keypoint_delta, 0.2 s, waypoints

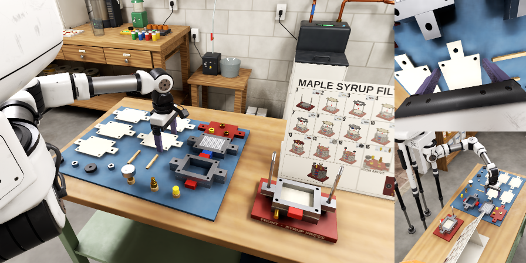R -125 539 736, -1 100 0, -37 0 -93, 100. Base. Camera 567, -2 57 82, 100 3 0

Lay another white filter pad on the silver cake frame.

R499497499496499484508501520 B500500500
